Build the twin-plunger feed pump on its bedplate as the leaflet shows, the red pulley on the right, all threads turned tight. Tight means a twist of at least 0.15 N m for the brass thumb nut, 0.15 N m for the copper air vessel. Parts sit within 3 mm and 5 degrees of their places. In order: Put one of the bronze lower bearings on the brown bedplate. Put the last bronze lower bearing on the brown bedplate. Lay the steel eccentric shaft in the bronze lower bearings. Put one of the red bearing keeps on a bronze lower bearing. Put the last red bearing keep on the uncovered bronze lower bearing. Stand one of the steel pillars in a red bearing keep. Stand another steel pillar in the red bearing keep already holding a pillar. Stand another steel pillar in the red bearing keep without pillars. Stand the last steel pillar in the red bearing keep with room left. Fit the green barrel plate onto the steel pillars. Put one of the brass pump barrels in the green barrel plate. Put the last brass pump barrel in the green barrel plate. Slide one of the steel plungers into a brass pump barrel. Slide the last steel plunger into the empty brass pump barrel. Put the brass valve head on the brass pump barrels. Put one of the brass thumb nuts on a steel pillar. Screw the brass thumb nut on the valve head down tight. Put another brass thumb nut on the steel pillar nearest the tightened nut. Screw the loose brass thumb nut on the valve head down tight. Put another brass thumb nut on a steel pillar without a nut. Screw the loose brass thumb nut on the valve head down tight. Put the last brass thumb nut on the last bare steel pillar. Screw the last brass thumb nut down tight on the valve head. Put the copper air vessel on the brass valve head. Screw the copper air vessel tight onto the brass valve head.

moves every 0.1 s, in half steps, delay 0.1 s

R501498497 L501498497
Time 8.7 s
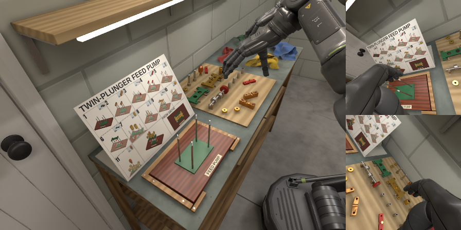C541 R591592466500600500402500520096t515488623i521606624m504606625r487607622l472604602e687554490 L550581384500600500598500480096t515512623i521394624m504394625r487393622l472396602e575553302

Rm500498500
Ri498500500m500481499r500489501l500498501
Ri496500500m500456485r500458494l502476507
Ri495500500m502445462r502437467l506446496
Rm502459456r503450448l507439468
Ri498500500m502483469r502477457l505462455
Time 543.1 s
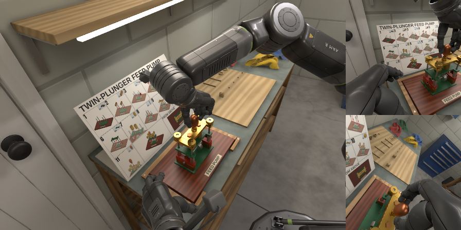C541 R508605359500600500563500578030t514524624i524569625m506569625r490540560l479540554e561546374 L494615307529579554573518434096t515512623i521394624m504394625r487393622l472396602e539597200

R503496503500418500500r500500502l501498503e527466524
R504496501500388500500r500500502l501499503
R504496501500380500500r500500502e546458556
R503496503500380500500r500500502
R501498501501380501500r500500502l500500501
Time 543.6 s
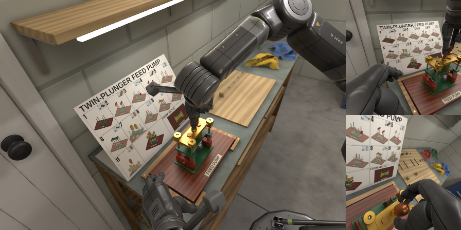C541 R508605360500600500494500600031t514524624i524569625m506570625r490540564l479539558e570538386 L494615306529579554573518434096t515512623i521394624m504394625r487393622l472396602e539597200

R501498501499382501500r500500502l500500501e552494588
R503498500499380501500l500500501
R503496503500380500500
R503498503500382500500e551540601
R503498503500384500500
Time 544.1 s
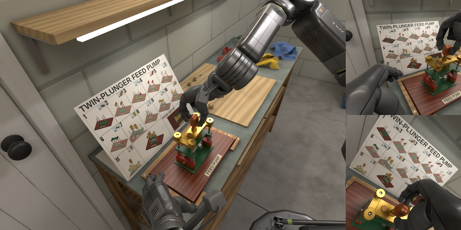C541 R508605359500600501413500549031t514524624i524569625m506570625r490540566l478539559e582541409 L494615307529579554573518434096t515512623i521394624m504394625r487393622l472396602e539597200

R501498501499386501500e542556582
R500498503497392500500
R500498503497400500500
R500498503497404500500e495590544
R501498501500400500500e473610529 Le500502500
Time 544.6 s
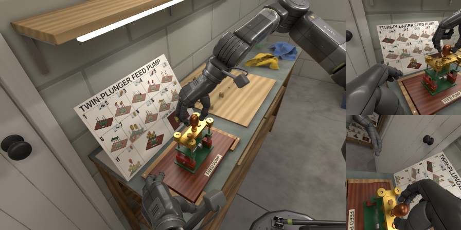C541 R509604359500600501405500469031t514524624i524569625m506570625r490540566l478539559e588552422 L494615307529579554573518434096t515512623i521394624m504394625r487393622l472396602e539597200

R500500503500396500500e452624510
R501500501499390499500e438606484
R501502501499384499500
R503500500500380500500
R504498498500386500500
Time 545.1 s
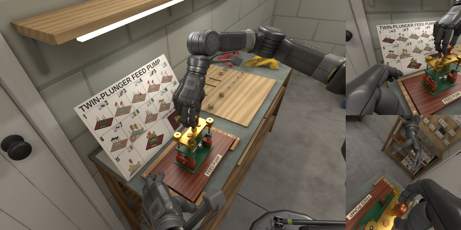C541 R508605360500600500472500404031t514524624i524569625m506570625r490540566l478539559e574577420 L494615307529579554573518434096t515512623i521394624m504394625r487393622l472396602e539597200

R503498497500424500500
R503498497500464500500
Re494490492
hold
R503496503
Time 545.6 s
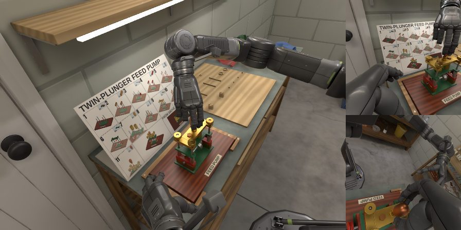C541 R508605359500600500516500401031t514524624i524569625m506570625r490540566l478539559e568577413 L494615307529579554573518434096t515512623i521394624m504394625r487393622l472396602e539597200

hold
hold
Rt501503500i500497500m500497500
R501498501t501505500i500495500m500495500
Ri500495500m500495500
R501500501500506500500t500501500i500499500m500499500
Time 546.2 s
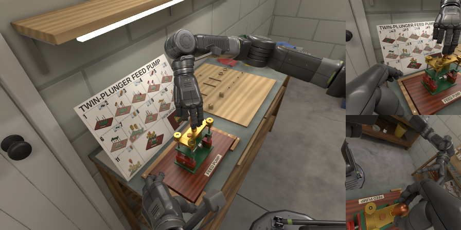C541 R508604359500600500515500401024t515526624i524566626m506566625r490540566l478539559e568577413 L494615307529579554573518434096t515512623i521394624m504394625r487393622l472396602e539597200

R501500501500544500500t500506499i499497499m500498499r500500499l500500499
R503500503500586500500t501513497i499494498m500495498r500500497l501500497
R503498503500614500500t502517495i499492498m500493497e574482568
R504496501499618501500r500500497l501501497
R503496500499614501500t503515495i498490497m500493497r500500497l501501497
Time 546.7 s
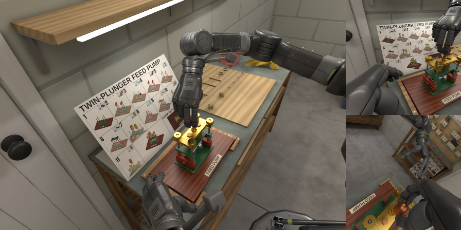C541 R508605360501600501461501408020t514529624i524565625m506564625r490540563l479539557e576577421 L494615307529579554573518434096t515512623i521394624m504394625r487393622l472396602e539597200

R503496500499608501500t503514496
R501496499500606500500m500493498r500500497l500500498e521448503
R503496500500606500500t504515496l500500498
R501496499500608500500r500501497l500500498
R501496499500614500500
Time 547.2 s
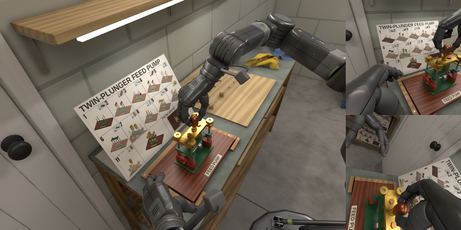C541 R508605360501600500404501473020t514529624i524565625m506563625r490540559l479540553e585566426 L494615307529579554573518434096t515512623i521394624m504394625r487393622l472396602e539598200

R501496499500618500500t503514496i499492498m499495498l500501499e455444437
R501496499501620501500t503513496r499501498
R501496499501620501500t503513497m500496498l500501499e441452410
R500498500501622499500t503512497i499493498l500501499
R503498500501622499500r500502499e449452390
